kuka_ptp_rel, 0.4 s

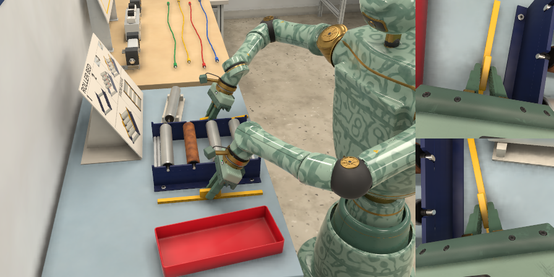R joints 62 78 -63 125 -147 79 31, 485 -362 21, 47 -2 -88, -4 -100 0, 13. L joints 92 12 -94 84 -148 81 42, 613 -11 23, 50 -13 -86, -25 -97 0, 17. Torso joints 266. Camera 936 873 879, -28 -77 -58, -94 35 -2

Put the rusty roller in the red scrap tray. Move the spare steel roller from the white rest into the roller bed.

R: PTP_REL {A1 0.45, A2 0.00, A3 0.24, A4 0.19, A5 0.28, A6 0.72, A7 -0.39}
R: GRIP(30.5)
L: PTP_REL {A1 0.54, A2 0.01, A3 0.20, A4 0.09, A5 0.43, A6 0.42, A7 -0.33}
L: GRIP(30.6)
